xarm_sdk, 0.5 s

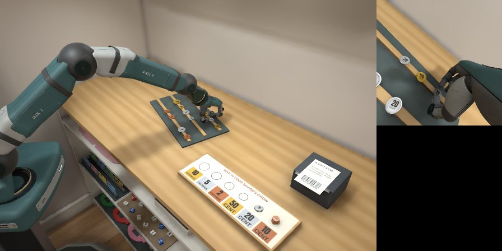R 661 373 14, 0 0 -100, 86 51 0, 12, tips 17 28 107, 17 66 108, 7 43 74. Camera 605 -563 694, -3 80 -60, 100 0 -6
arm.set_servo_cartesian([660.9, 372.6, 13.9, -179.9, -0.1, 120.4])
arm.set_gripper_position(107)
arm.move_thumb(17.3, 27.6, 106.6)
arm.move_index(17.3, 65.9, 108.3)
arm.move_middle(6.6, 43.3, 74.0)

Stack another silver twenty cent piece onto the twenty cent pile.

arm.set_servo_cartesian([661.0, 371.9, 12.2, -180.0, -0.1, 120.4])
arm.set_gripper_position(38)
arm.move_thumb(17.3, 32.5, 106.7)
arm.move_index(18.3, 59.9, 108.3)
arm.move_middle(6.6, 43.4, 74.2)
